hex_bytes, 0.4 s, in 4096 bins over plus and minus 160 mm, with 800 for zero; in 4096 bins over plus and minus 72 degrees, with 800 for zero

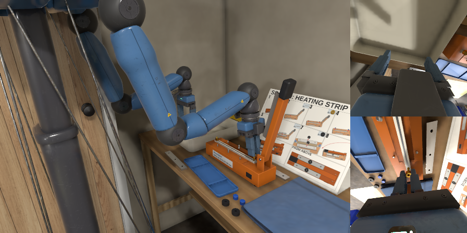R 258 459 824, 8 98 -15, 88 0 48, 15. L 24 434 1171, 0 100 0, 53 0 -85, 94. Base. Camera 1347, -3 34 94, 100 8 0

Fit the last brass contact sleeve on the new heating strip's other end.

8258048D0800800800E5E800800800800800800000800800800
